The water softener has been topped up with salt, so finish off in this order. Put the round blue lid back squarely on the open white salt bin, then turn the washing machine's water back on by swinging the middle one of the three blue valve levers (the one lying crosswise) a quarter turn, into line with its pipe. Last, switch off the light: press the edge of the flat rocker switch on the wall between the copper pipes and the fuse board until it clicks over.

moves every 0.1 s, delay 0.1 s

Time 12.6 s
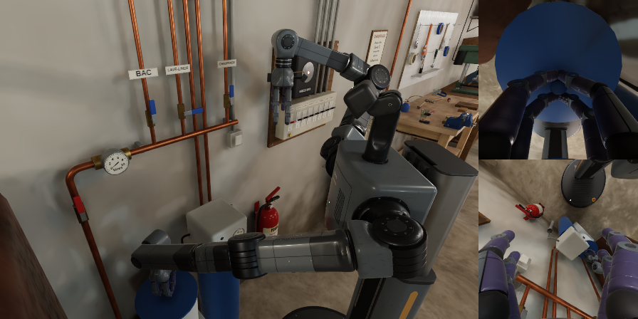C528 R541583502500600500494500400151t522413676i522587676m478587676r478413676e638555525 L425748425500600500506500600000t523506674i522493675m478494675r478507675e507640373

Lt499484490i500528483m500526484r500473483
Lt499504498i500502496m500501496r500499496
Lt499519502i500483501m500482501r500518501
Lt500520502i500480502m500480502r500519501
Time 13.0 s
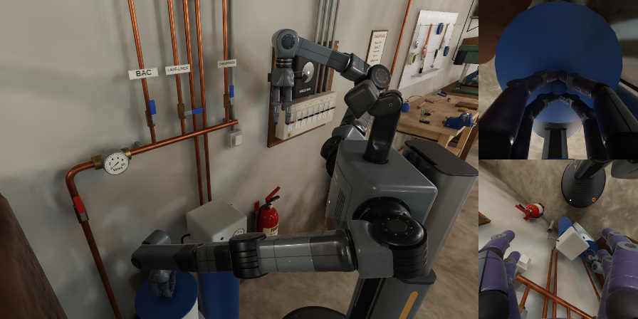C528 R541583502500600500494500400151t522413676i522587676m478587676r478413676e638555525 L424749425500600500506500600000t522511673i522492673m478492673r478509673e508641374

Lt500517503i500479503m500481503r500519503
Lt500507500i500489501r500509501
Lt500501500i500497500m500496500
Lm500499500
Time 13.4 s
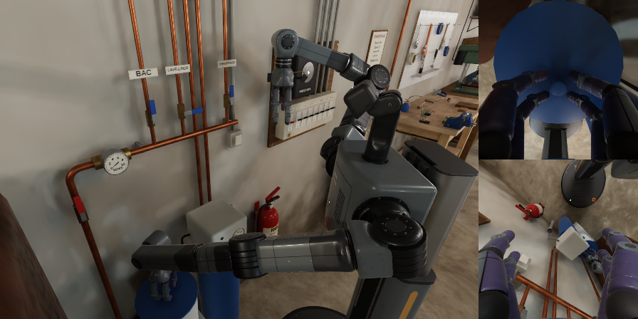C528 R541583502500600500494500400151t522413676i522587676m478587676r478413676e638555525 L425749425500600500506500600035t522527676i522473676m478473676r478527676e508641374

R500500500
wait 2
L501490500t500504500i500496500m500496500r500504500
L500479500t500505500m500495500
L499470499i500496500m500496500r500504500
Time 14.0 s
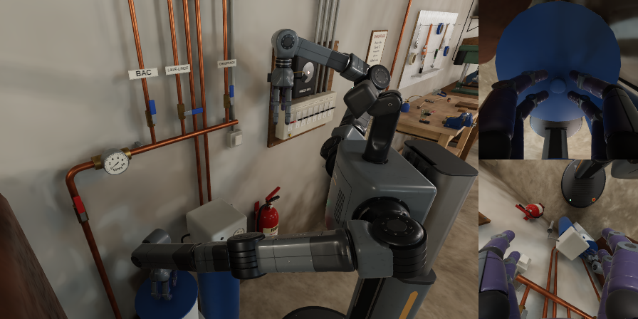C528 R541583502500600500494500400151t522413676i522587676m478587676r478413676e638555525 L424745425500600500506500600040t522530676i522471676m478470676r478530676e506636371

L501465499
L501456500500501500500
L502450502499502501500
L506448507498505505500
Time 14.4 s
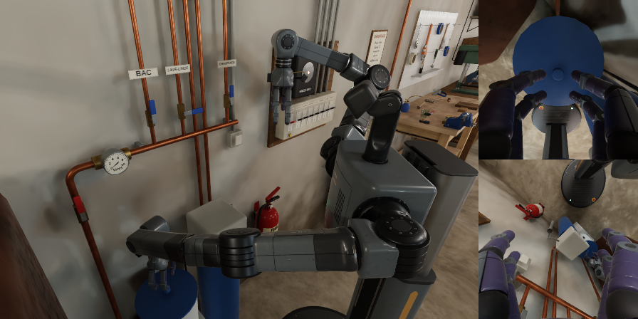C528 R541583502500600500494500400151t522413676i522587676m478587676r478413676e638555525 L425726425498600499508501600044t522532676i522469676m478469676r478531676e501622361

L510450512497508508500e497452485
L513454515496511510500
L514460516496512511500
L514464516496512512500
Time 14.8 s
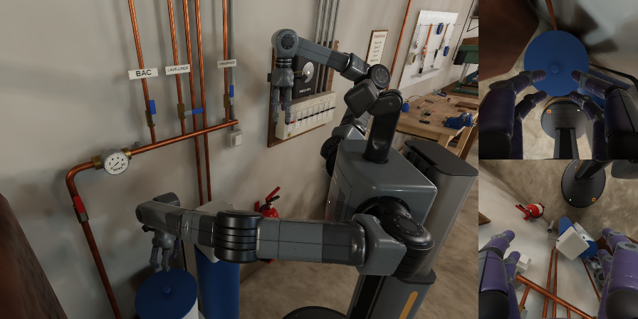C528 R541583502500600500494500400151t522413676i522587676m478587676r478413676e638555525 L429706432482598496522508597044t522532676i522469676m478469676r478532676e501601356

L514466516495512512500
L514466516495513512500
L515466516496513512500
L515466516496512512500
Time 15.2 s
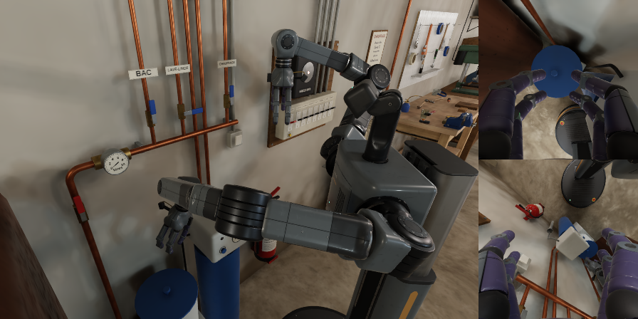C528 R541583502500600500494500400151t522413676i522587676m478587676r478413676e638555525 L436688440460591495540522589044t522532676i522469676m478469676r478532676e504585356

L514467516495512512500e513466509
L513467516495512513500
L514467517496512513500
L514467516496512512500
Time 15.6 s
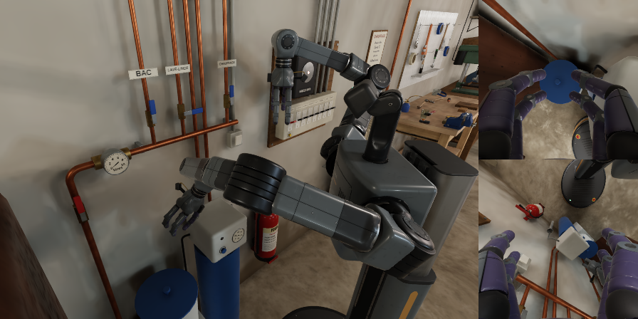C528 R541583502500600500494500400151t522413676i522587676m478587676r478413676e638555525 L440675446444583498548535580044t522532676i522469676m478469676r478532676e510571360

L514466515496512512500
L514466515496512512500
L514467515495512513500
L513468516495512513500
